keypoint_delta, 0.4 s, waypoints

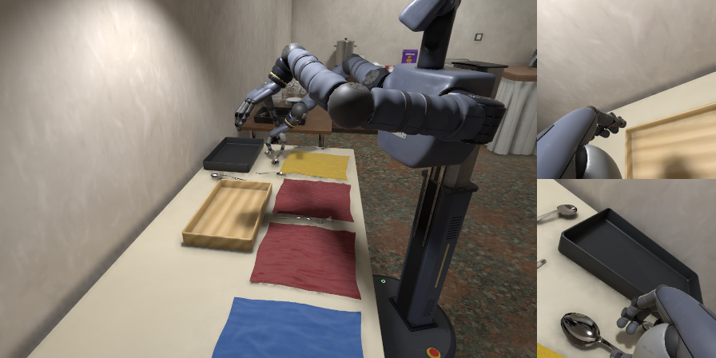R 36 557 1449, -1 100 -7, -98 0 18, 26, tips 15 26 124, 24 67 125, 6 67 125, -10 40 66, -21 39 60. L -33 279 947, 0 100 0, 98 0 18, 96, tips 15 12 123, 21 -106 124, 4 -106 125, -13 -107 122, -28 -104 102. Base. Camera 1409, 0 44 90, 100 1 0

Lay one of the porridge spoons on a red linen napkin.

R501532500506500499497500500t500500500i500500500m500500500r499501499l500500500 L500500500
